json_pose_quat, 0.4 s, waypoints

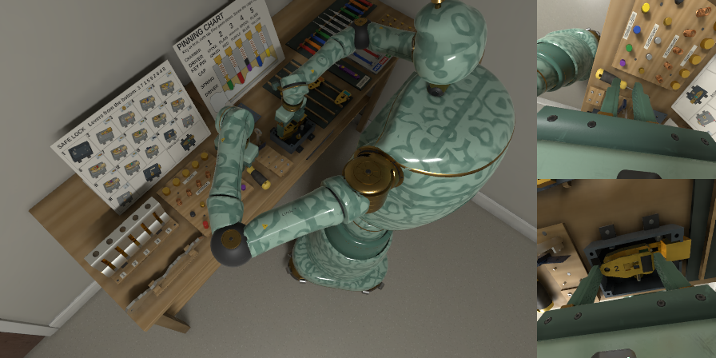R 401 17 918, 1 -1 -100, 0 -100 1, 79. L 380 304 1048, 0 0 -100, 99 16 0, 20. Base. Camera 28 653 1950, 25 -37 -89, -78 -63 4
{"right": {"position": [0.401, 0.017, 0.918], "rotation": [0.003, 1.000, -0.002, 0.005], "gripper": 0.079}, "left": {"position": [0.380, 0.304, 1.048], "rotation": [0.000, 0.648, 0.762, 0.003], "gripper": 0.020}, "base": [0.000, 0.000, 0.000]}

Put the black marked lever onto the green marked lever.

{"right": {"position": [0.401, 0.017, 0.904], "rotation": [0.004, 1.000, -0.004, 0.003], "gripper": 0.070}, "left": {"position": [0.380, 0.305, 1.047]}}
